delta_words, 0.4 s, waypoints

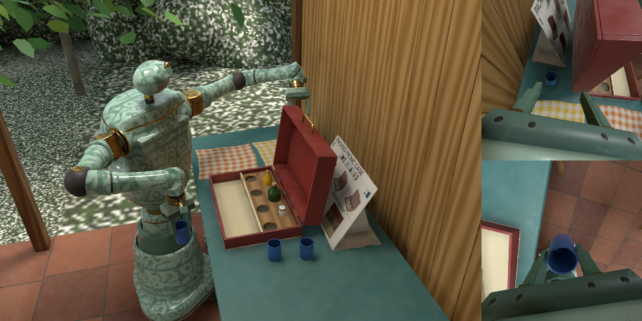R -271 978 1176, 1 100 0, -78 0 -63, 51. L 227 873 1850, 5 74 -68, -100 -2 -10, 73. Base. Camera 1155, -3 52 86, 100 6 0

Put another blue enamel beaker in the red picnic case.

R right 0 tipaway 0 close 10 L right 31 down 84 near 27 tipnear 1 tipright 1 open 3 B500500500
